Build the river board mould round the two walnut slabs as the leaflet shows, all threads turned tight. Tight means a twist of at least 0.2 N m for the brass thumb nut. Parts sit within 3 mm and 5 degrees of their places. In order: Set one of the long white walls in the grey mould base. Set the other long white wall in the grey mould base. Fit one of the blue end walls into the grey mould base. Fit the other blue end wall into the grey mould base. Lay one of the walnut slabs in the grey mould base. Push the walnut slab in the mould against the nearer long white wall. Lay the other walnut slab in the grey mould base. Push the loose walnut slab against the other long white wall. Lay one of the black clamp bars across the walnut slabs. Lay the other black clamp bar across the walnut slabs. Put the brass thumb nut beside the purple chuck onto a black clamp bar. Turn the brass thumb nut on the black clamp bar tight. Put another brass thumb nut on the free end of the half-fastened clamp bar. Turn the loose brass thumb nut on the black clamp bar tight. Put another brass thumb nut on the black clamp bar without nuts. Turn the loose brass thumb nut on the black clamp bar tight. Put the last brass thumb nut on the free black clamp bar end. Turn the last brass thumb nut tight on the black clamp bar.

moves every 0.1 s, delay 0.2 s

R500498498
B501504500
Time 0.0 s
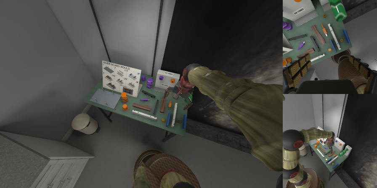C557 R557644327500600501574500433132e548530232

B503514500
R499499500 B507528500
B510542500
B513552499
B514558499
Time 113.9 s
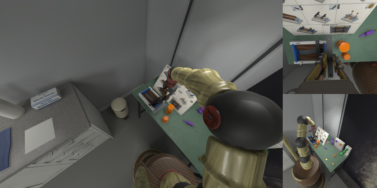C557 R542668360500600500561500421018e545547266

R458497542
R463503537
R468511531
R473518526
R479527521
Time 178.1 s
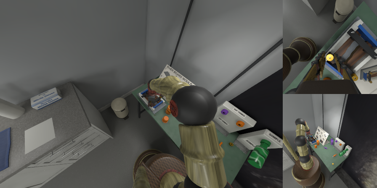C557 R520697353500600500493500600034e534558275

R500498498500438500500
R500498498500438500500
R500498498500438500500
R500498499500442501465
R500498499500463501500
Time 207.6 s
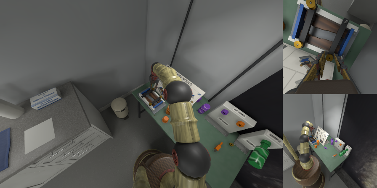C557 R529697396499600500403499526034e538582301

hold
hold
hold
hold
hold
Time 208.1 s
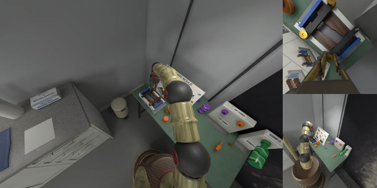C557 R529697396500600500401500513025e538582301

hold
hold
R499498498500525500500
R499498499500550499500
R499498499500562499500
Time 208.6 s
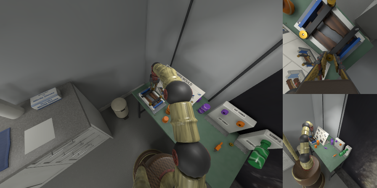C557 R529697396500600500403499525024e538582301

R499498499500562499500
R499498499500562500500
R499498499500562499500
R499498499500563499500
R499498500500563500500
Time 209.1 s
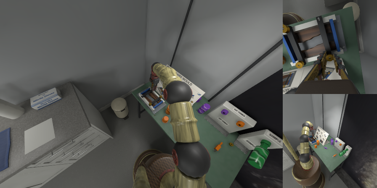C557 R529697397500600500480500598024e538582301

R500497500500563500500
R500497500500562500500
R500497500501562500500
R500497500501563500500
R500497500501563500500
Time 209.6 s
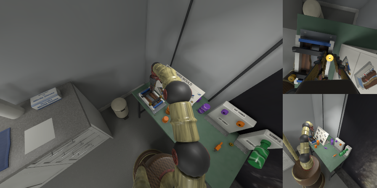C557 R529697397500600500579500561024e538583301

R500497499501563500500
R500497499500562499500
R500497499500562499500
R500497499501563499500
R500497499501563499500
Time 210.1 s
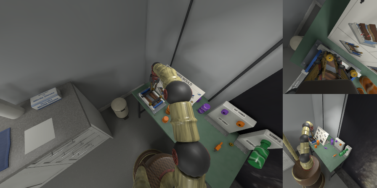C557 R529697397499600500589500455024e538583301

R500497499500562499500
R500497499500562500500
R500497498500563499500
R500497498500563499500
R500497498500562500500
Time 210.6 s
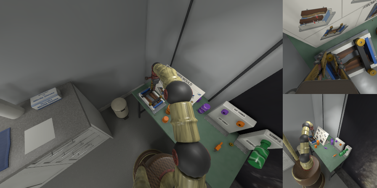C557 R529697397500600500497500400024e538582301

R500497498500562500500
R500497498500562500500
R499497498500558500510
R500497498500537500500
R500497498500515500500
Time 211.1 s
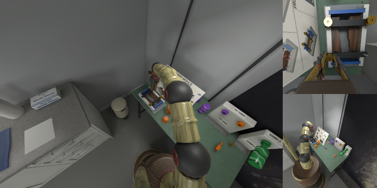C557 R529697396500600500410500457024e538582300

hold
hold
hold
R500499499500496500500
R500499499500475500500
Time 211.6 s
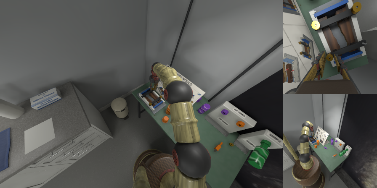C557 R529697396499600500405500470034e538582300

R500498499500452500500
R501497498500440500500
R501497498500438500500
R501498499500438500500
R500498499500438500500
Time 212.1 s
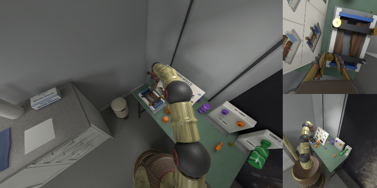C557 R530697396500600500455500411034e538582301

R500498499500438501500
R500498499500438501500
R501498499500438500500
R500498499500438500500
R499497499500438500500
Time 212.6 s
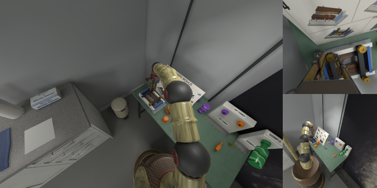C557 R530697397500600500561500421034e538583301

R499498499500438500500
R499498498500438501500
R500498498500438501500
R500498499500438500500
R499498499500438500500
